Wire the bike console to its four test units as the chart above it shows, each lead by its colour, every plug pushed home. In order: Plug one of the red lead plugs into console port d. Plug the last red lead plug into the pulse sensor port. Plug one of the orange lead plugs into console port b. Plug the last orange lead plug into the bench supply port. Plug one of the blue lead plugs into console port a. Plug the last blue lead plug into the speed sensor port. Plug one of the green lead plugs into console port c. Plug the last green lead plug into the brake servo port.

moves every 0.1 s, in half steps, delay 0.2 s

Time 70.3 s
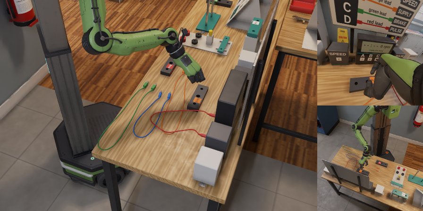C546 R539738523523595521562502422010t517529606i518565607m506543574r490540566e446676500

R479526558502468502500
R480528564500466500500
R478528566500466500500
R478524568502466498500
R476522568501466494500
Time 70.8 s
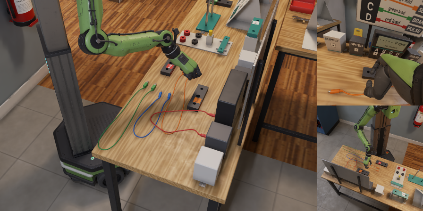C546 R534745538515595527581504441010t517529606i518565607m506543574r490540566e440682507

R478520564501468494500
R479522560499470492500
R486526547499478494500
R491530533502486496500
R496528518
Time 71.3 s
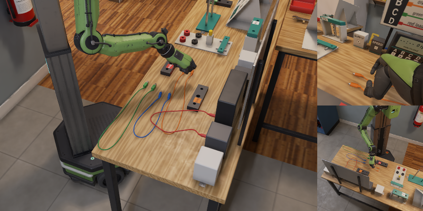C546 R529751553512594531594499465010t517529606i518565607m506543574r490540566e434687516

R499522510
R500512504
R500506502
R500502500500500500500
hold
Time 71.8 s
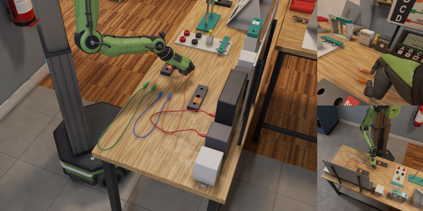C546 R529756556512594532595499468010t517529606i518565607m506543574r490540566e434689520

hold
R503508510502496498500
R506518522503494494500
R506526528505494493500
R504530526505494493500
R503528516
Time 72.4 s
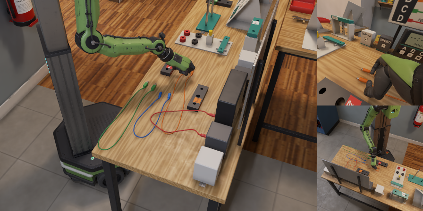C546 R529758559514593534595497470010t517529606i518565607m506543574r490540566e435690524

R501522506502498498500
R500514500
R498510500
R498510500i499501501
hold
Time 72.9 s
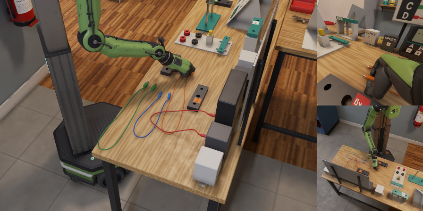C546 R530763561516592536596494473009t518529606i518564607m506543574r490540566e436691527

hold
hold
Rt500498502
R500504498t500502502i501496500
Rt500503501i501495500
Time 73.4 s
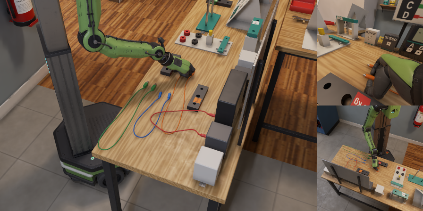C546 R530764562515592536596495473008t517531605i517565608m506543574r490540566e435692527

hold
Rt500502501i500495500
Ri500495500
Ri500495500
Rt499498500i500499499
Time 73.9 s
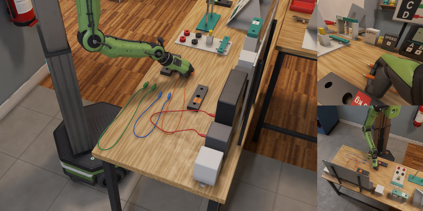C546 R530764562515592536596495473002t518534606i518559608m506543574r490540566e435692527

Rt500501499i501497498m500501499r500500499
Rt500505497i501494496m501500497r500500497
Rt500508497i501493496
Rm500500497r500500497
Rt500507498i501492497m500500497r500500497
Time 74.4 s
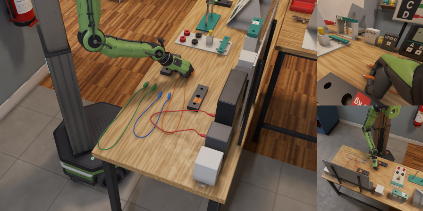C546 R530764562515592536596495473000t518535605i519557607m506543572r490540564e436692527

Rm500500497
Rm500500497r500500497
Rt500508497m500500497r500501497
R500502500
R500494500m500500497r500501497
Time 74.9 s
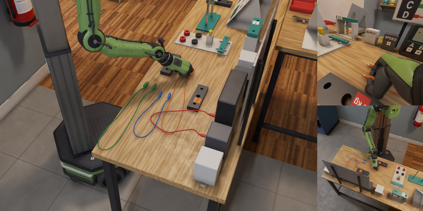C546 R530764561516592536596495473000t518535605i519556608m507543568r490541560e436692527

R500484500
R502466500t500506497i501494496m500501498r500501498
R500454498498502500500t500504498i501496498m500501498
R503454488500504502500t500503498i501497498
R506460475500508502500m500501500
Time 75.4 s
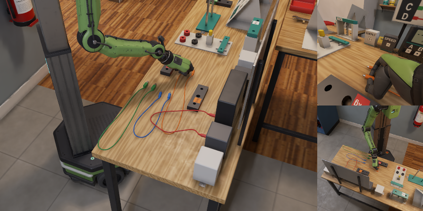C546 R530759561516592536596495472000t518535606i519556608m507544564r490542556e434691525

R514464451501518506500r500500501
R520466430501526508500t500503499
R525466418501530506500
R527466415500532504500
R527464419500532504500
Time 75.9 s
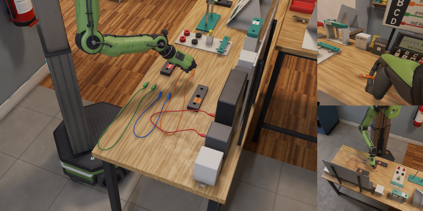C546 R534748547517593533590499456001t518535606i519557608m507545564r490542557e438685512

R527462423500532502500
R528460427500532500500t501504498
R528458429500532498500t501503498
R528454431500530496500
R526454435499528494500m500500501
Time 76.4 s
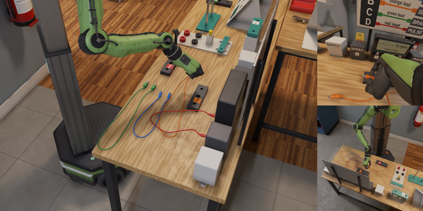C546 R540740530524593529576501434001t518535606i519557608m507545564r490542557e445676499

R523458446499524494500
R519466460497520494500
R510480479
R505492492500504498500
hold
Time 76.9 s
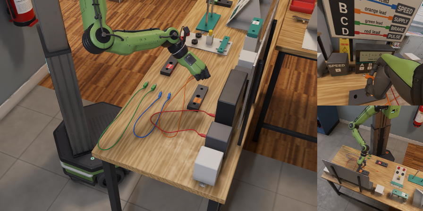C546 R545730516534591522560497420001t518535605i519557608m507545565r490542557e450668492

hold
hold
R500510502e500510500
R500526502e500528500
R498544502e500544502
R498552500e498550504
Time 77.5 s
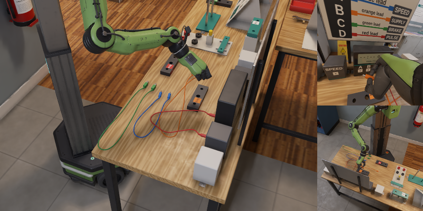C546 R546731515535591522559497419001t518535605i519557608m507545565r490542557e450670492

R500556500e498552504
R500552500e500550504
R500540502e502544498
R498520502e502526496
R498506500
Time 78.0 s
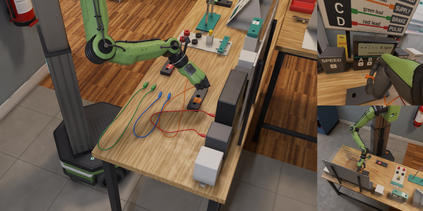C546 R546744515535591522559497419001t518535605i519557608m507545565r490542557e450683492

hold
hold
hold
R502500500500502500500
R505500493502510502500
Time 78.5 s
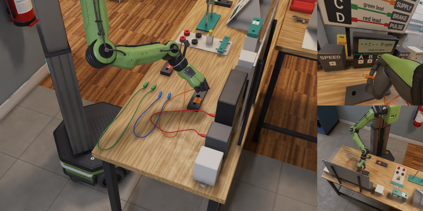C546 R546746515535591522559497419001t518535605i519557608m507545565r490542557e450684492

R509502487504520502500
R511502483506530501500
R510502479506534501500
R510502479506536501500
R508504481506538501500
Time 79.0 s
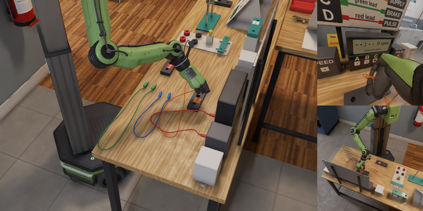C546 R548746511538591518542500409001t518535605i519557608m507545565r490542557e452687495

R507504483506538501500
R505502484506538499500
R503502486506536499500
R501502490506536501500
R499502494506538501500
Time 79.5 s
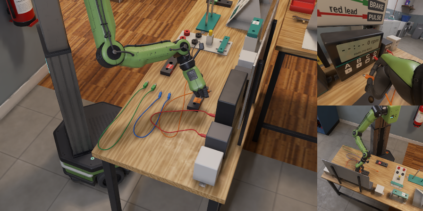C546 R549747506543590509507507400001t518535605i519557608m507545565r490542557e457691502

R498500496506538501500
R496500498506536501500
R496500500506536503500
R496500502504536504500
R496502504504534504500
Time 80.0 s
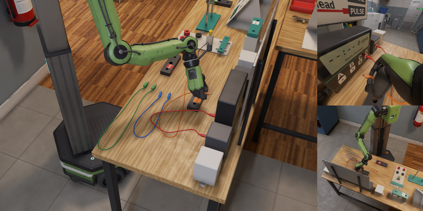C546 R549748506543590501477512403001t518535605i519557608m507545565r490542557e463695509

R502510502504526502500
R508518499504518502500
R512520497504510502500
R512518497
R508512497
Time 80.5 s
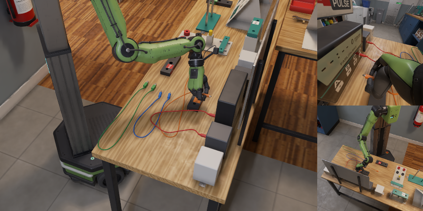C546 R550751506541591496457515411001t518535605i519557608m507545565r490542557e470696515

hold
hold
hold
hold
R517502492502500498500
R533502485502502496500
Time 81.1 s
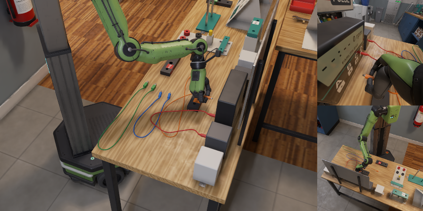C546 R551753505541591496457516411001t518535605i519557608m507545565r490542557e470697516

R537502485502502496500
R531500487502502496500i500497499
R519500492
R512498495
R506498497
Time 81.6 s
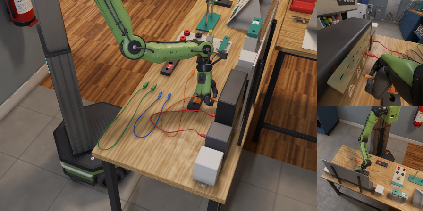C546 R558753502543590497456518412001t518535605i518557608m507545565r490542557e476695518

R506500497
R506500497500500500500
R508500497
R508498497
R508498497
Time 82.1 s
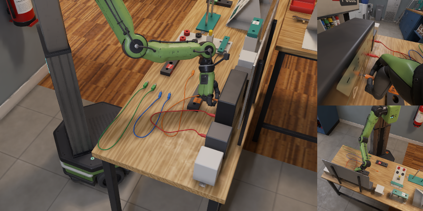C546 R560753501543590497456518412001t518535605i518557608m507545565r490542557e478694518

Rt501503499i501496498
Rt501504498i501495497m500500499
Rt501505498i501494497r500500499
Rt501506498
Rt502509496i502491495
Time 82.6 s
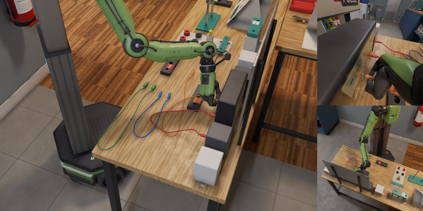C546 R561753501543590497456519412001t518535605i518557608m507545564r490542557e478694518

Rt503514493i503486492
R502500498t503516491i504484490
R506500495500500500500t503518490i503484490m500500499r500501500
R508500495
R510500495
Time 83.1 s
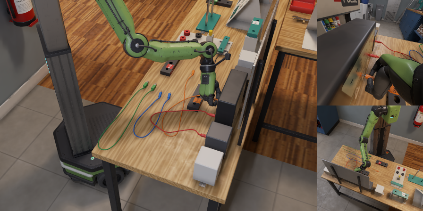C546 R561753501544590497456519412000t518535605i519556608m507545564r490543556e478694518

R512500495
R514500495
R515500493
R517500492502500498500
R519500492
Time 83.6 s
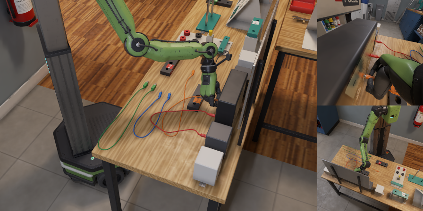C546 R562753500543590498456519412000t516536606i519556608m507545563r490543556e480693519

R521500492
R517500492
R515500493t504517491i504483489
hold
hold
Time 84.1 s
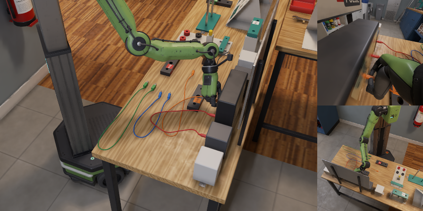C546 R563753500544590498456519412000t516536605i519556608m507545563r490543556e481693519

R508502497
R502502500t503513494i503486492
R500502500t501504498i501495498
Rt500499500i500501500
Rt499498500i499502500
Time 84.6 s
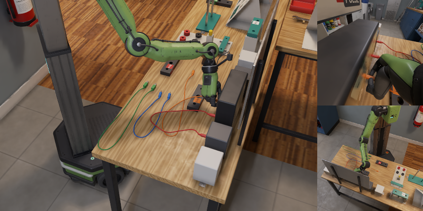C546 R563753500544590498456519412000t516536606i519556608m507545563r490543556e480693519

Rt499496501i499504500
Rt500495501i500504500
Rt501495501i499506500m500499505r500498504
Rt502499500i500504500m500499506r500499505
R498498500500500500500m500500506r500499505
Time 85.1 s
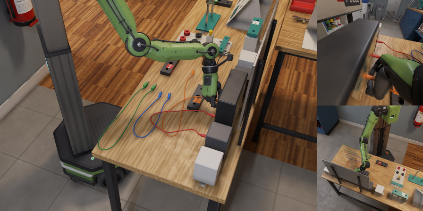C546 R563753500544590498456519412008t515530607i518562608m507545564r490543557e480693519

R496492500m500500506r500499505
R494486501498500500500m500500505r500499505
R490474501496500500500t501500500m500499504r500499504
R486466501494500501500r500499502
R478464502494500501500
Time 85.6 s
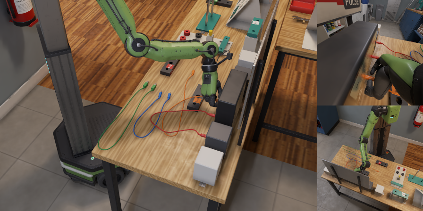C546 R562749500544590496456517412008t517530606i518564608m507543573r490541565e479693518

R474468496492498501500t500498500i499501499
R464474477488494499500
R456482456484486497500
R451490446480480498500
R455494446482476498500
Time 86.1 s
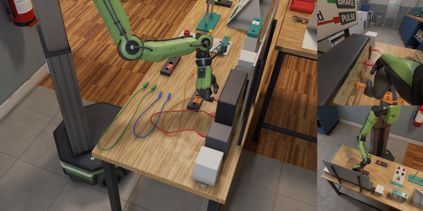C546 R554743496545589489461509409010t518529606i518565608m507543574r490540566e470692508

R458496454482474500500
R461498463484474501500
R463498473486472503500
R466498479488472505500
R465498487491472507500
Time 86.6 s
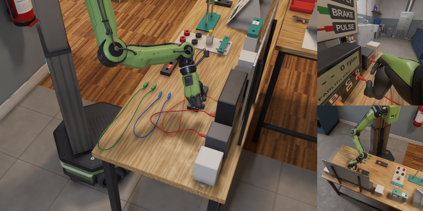C546 R543741484547587487483495402010t518529606i517565608m507543574r490540566e457683493

R465500495493472507500
R464502501495470508500
R462504507495470510500
R461506511497470512500
R459508516499472512500
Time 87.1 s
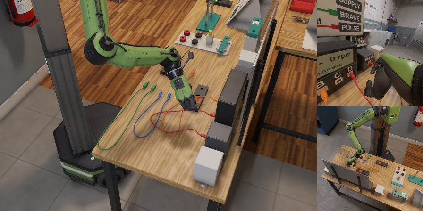C546 R533742484543590494512487402010t518529606i517565608m507543574r490540566e450670482

R456510520499472514500
R452512524501472516500
R450514528503472516500
R450514530503474516500
R456514526503478516500
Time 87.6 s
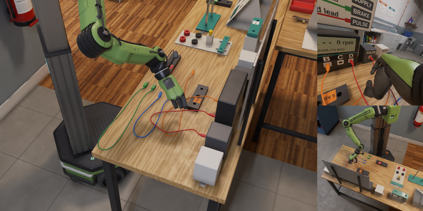C546 R521744490532595505538492408010t518529606i517565608m507543574r490540566e450657476

R464512521503484512500
R477506512503490508500
hold
hold
hold
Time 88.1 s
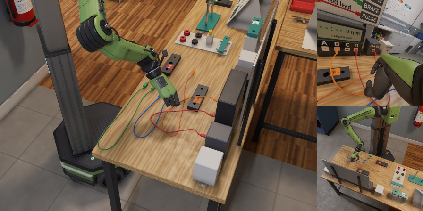C546 R514746494524597509548497412010t518529606i517565608m507543574r490540566e451651474

hold
B500500501
R500500500 B499500508
B498500521
R502500502 B496500538
B494500552
B493500563
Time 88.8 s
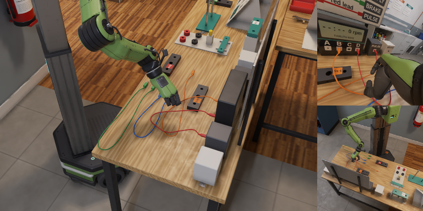C546 R517746498524597510551497414010t518529606i517565608m507543574r490540566e456652476

R500500502 B492500572
B492499576
B492499575
B492499572
B493500565
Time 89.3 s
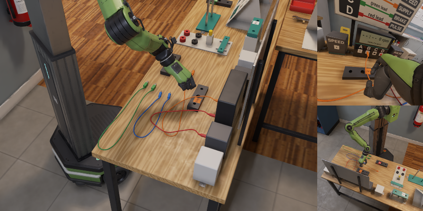C546 R534746528520597516572496431010t518529606i517565608m507543574r490540566e478653490

B494500554
B496500541
B497500526
R499498497
hold
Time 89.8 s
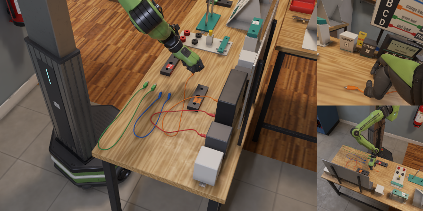C546 R539746550517597519583496444010t518529606i517565608m507543574r490540566e492653503

hold
hold
hold
R502502501499494502500
R504504502500486504500
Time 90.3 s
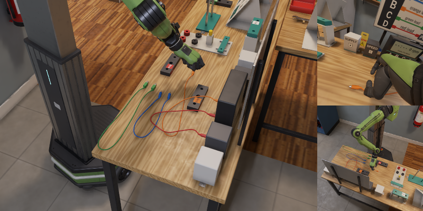C546 R539746550517597520583497445010t518529606i517565608m507543574r490540566e493652503

R505506504499478508500
R505510504500476511500
R503512503500474511500
R500514504500476511500
R499516502502478510500
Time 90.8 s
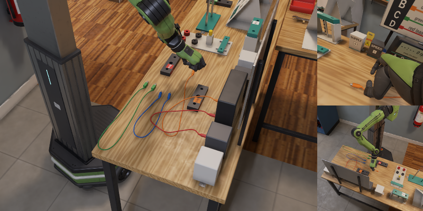C546 R540748551508597522591502459010t518529606i517565608m507543574r490540566e499645505

R501520503503480508500
R501522503505486504500
R500522504506492500500
R498520506506496500500
R498514506504498500500
